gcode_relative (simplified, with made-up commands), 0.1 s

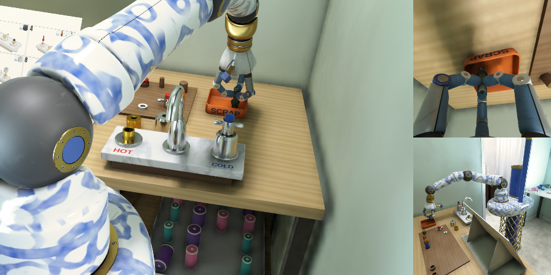R 719 -203 903, 20 -6 -98, 70 70 10, 6, tips 0 -11 132, 10 6 132, -10 5 131. Base. Camera -282 -191 1372, 85 4 -52, 11 -99 10

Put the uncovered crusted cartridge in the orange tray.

G91 G1 X0.0 Y0.1 Z-1.9 A0.0 B0.0 C0.0 S0.0
M100 (thumb) 0.0 -3.5 2.6
M100 (index) 4.5 2.5 3.4
M100 (middle) -4.5 2.5 3.5
